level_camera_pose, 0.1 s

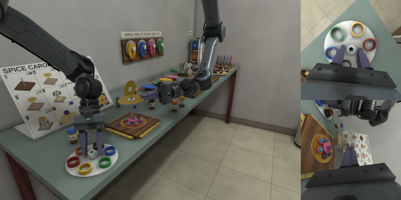R -37 252 725, -96 8 -25, -8 -100 -2, 0. L -204 356 494, 3 93 -36, -100 0 -8, 39. Base. Camera 1164, -1 35 94, 100 3 0
R491563431404508475492400498000 L449589374503593464400500492039 B500500500

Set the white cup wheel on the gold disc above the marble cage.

R491563431404509475492400498000 L449590374503593464400500492039
